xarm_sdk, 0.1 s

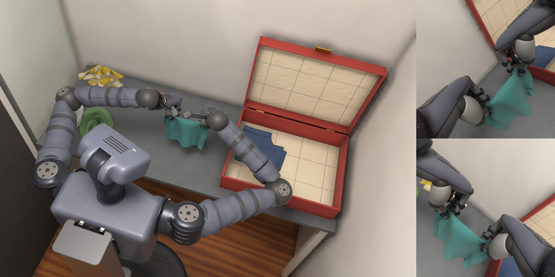R 513 -138 244, 0 18 -98, 97 25 5, 3, tips 15 36 125, 20 55 127, 3 54 126, -13 48 122, -28 49 109. L 514 -25 242, 0 -9 -100, -95 31 -3, 1, tips 17 -31 123, 21 -48 125, 3 -46 125, -13 -47 121, -28 -49 109. Base. Camera -348 -343 1484, 54 11 -83, 30 -95 7
right.set_servo_cartesian([513.4, -137.8, 243.6, 177.3, -9.8, 105.1])
right.set_gripper_position(30)
right.move_thumb(15.5, 36.1, 124.9)
right.move_index(20.3, 54.7, 126.8)
right.move_middle(3.0, 54.3, 125.6)
right.move_ring(-13.0, 47.6, 121.6)
right.move_little(-28.0, 49.2, 109.2)
left.set_servo_cartesian([513.7, -25.0, 242.3, -178.4, -5.1, -108.1])
left.set_gripper_position(7)
left.move_thumb(16.5, -31.4, 123.4)
left.move_index(20.8, -48.3, 125.0)
left.move_middle(2.6, -46.1, 124.6)
left.move_ring(-12.7, -46.8, 121.2)
left.move_little(-27.9, -49.1, 109.5)
base.move(0.0, 0.0, 0.0)

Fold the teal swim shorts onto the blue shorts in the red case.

right.set_servo_cartesian([513.2, -138.8, 258.1, 177.3, -9.8, 105.0])
right.set_gripper_position(0)
right.move_thumb(19.5, 70.9, 108.6)
right.move_index(19.4, 32.3, 116.7)
right.move_middle(4.3, 44.0, 120.6)
right.move_ring(-12.9, 47.7, 121.7)
right.move_little(-27.7, 49.9, 109.1)
left.set_servo_cartesian([514.1, -24.7, 256.9, -178.4, -5.0, -108.0])
left.set_gripper_position(0)
left.move_thumb(19.2, -61.6, 110.5)
left.move_index(18.4, -29.3, 115.8)
left.move_middle(4.6, -38.2, 120.1)
left.move_ring(-12.7, -47.2, 121.6)
left.move_little(-27.7, -49.5, 109.4)
